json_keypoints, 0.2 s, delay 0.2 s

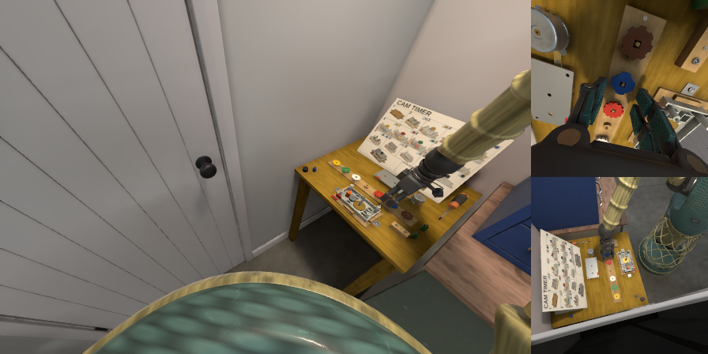R 650 -412 844, 13 12 -98, -66 75 0, 50. Camera 129 14 1413, 69 12 -72, 17 -98 0
{"arm": {"points": [634.2, -425.8, 962.0, 673.0, -437.7, 843.8, 626.6, -385.6, 844.0]}}

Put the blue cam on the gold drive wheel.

{"arm": {"points": [634.4, -426.1, 952.6, 673.2, -438.0, 834.4, 626.7, -385.8, 834.6]}}
